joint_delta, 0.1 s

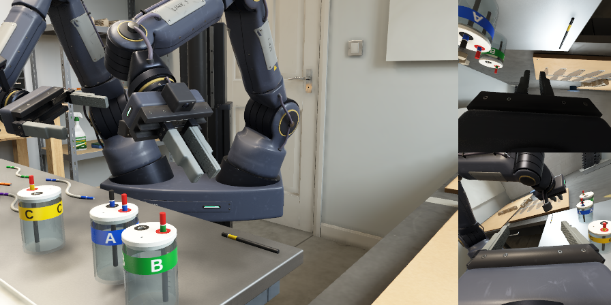R joints -12 23 -40 116 75 90 57, 418 -133 992, 22 97 -9, 91 -24 -34, 110. L joints -43 47 -18 80 -56 66 103, 589 101 943, 47 55 -69, -76 65 0, 20. Torso joints 406. Camera 1102 178 1067, -98 -8 -19, -8 100 0

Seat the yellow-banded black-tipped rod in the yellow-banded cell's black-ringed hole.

R500500500500500499500500 L462484476601483498600500
